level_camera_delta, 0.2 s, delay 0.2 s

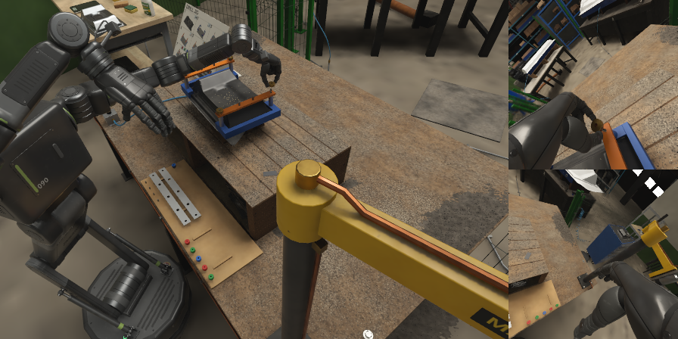R -271 452 595, -1 100 0, 94 0 -33, 96, tips 15 -12 123, 21 106 124, 4 106 125, -13 107 122, -28 104 102. L 27 668 1087, 0 100 0, -82 0 -57, 11, tips 15 -29 124, 15 -67 125, 6 -44 66, -10 -42 58, -21 -40 53. Base. Camera 1090, -4 73 69, 100 5 0

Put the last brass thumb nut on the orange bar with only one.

R500500500 L499510500500500501489t500495499i501505499m500499500r500500499l500500500 B500500500
